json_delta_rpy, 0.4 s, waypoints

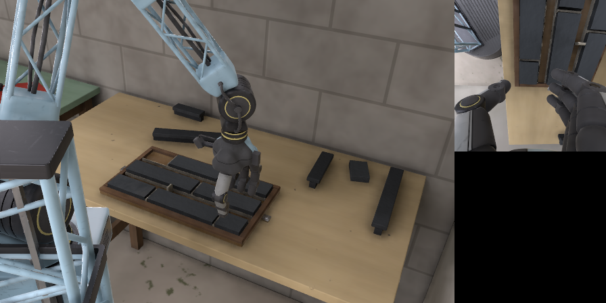R 288 -398 115, 4 -1 -100, 89 -46 4, 77, tips 0 -52 176, 30 49 178, 0 49 178, -30 49 179. Base. Camera -620 -352 836, 84 -3 -54, -2 -100 2

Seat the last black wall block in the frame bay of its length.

{"arm": {"position": {"x": 0.1, "y": -0.1, "z": -0.1}, "thumb": {"thumb_x": 0.0, "thumb_y": -0.5, "thumb_z": 0.2}, "index": {"index_x": 0.0, "index_y": -0.4, "index_z": 0.0}, "middle": {"middle_x": 0.0, "middle_y": 0.4, "middle_z": 0.0}, "ring": {"ring_x": 0.0, "ring_y": 0.4, "ring_z": 0.0}}, "base": {"forward": 3.0, "left": -0.1, "turn_left": -3.1}}
